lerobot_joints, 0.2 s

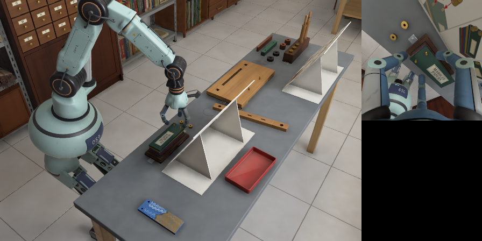R joints -8 14 110 -2 45 95, 421 60 97, 0 0 -100, 8 -100 0, 67, tips 0 -41 147, 36 20 147, -36 21 146. Torso joints 195. Base. Camera 812 -952 1004, -27 72 -64, 94 34 -1
{"j1.pos": -7.9, "j2.pos": 14.0, "j3.pos": 110.4, "j4.pos": -1.8, "j5.pos": 45.0, "j6.pos": 94.6, "grip.pos": 47, "thumb_x.pos": 0.0, "thumb_y.pos": -41.2, "thumb_z.pos": 146.8, "index_x.pos": 36.2, "index_y.pos": 20.4, "index_z.pos": 147.0, "middle_x.pos": -35.6, "middle_y.pos": 20.8, "middle_z.pos": 146.3, "t1.pos": 195.1, "forward.pos": 0.0, "left.pos": 0.0, "turn_left.pos": 0.0}

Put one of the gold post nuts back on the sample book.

{"j1.pos": -9.1, "j2.pos": 14.7, "j3.pos": 109.2, "j4.pos": -2.0, "j5.pos": 45.5, "j6.pos": 79.0, "grip.pos": 47, "thumb_x.pos": 0.0, "thumb_y.pos": -40.8, "thumb_z.pos": 146.6, "index_x.pos": 36.1, "index_y.pos": 20.2, "index_z.pos": 147.0, "middle_x.pos": -35.9, "middle_y.pos": 20.7, "middle_z.pos": 146.4, "t1.pos": 195.0, "forward.pos": -0.2, "left.pos": -0.1, "turn_left.pos": 0.0}
